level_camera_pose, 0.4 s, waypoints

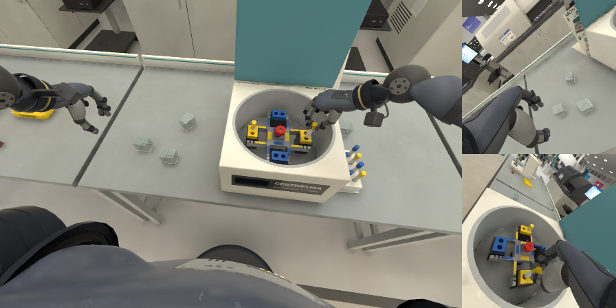R 249 451 379, -3 100 3, -82 -4 58, 7, tips 15 36 124, 24 57 125, 6 58 125, -10 43 56, -22 41 51. L -342 386 342, 0 100 0, -6 0 -100, 44, tips 15 -17 124, 24 -76 126, 7 -76 125, -10 -40 66, -21 -39 59. Base. Camera 665, 0 85 53, 100 0 0
R562613345497600503418496558007t500500500i500500500m500500500r500500500l500500500 L415597335500600500494500400044t500500500i500500500m500500500r500500500l500500500 B500500500

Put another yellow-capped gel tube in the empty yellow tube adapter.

R562615345497600503418496558000t502512496i498494498m500494497 L415597335500600500494500400043m500501500l501500500
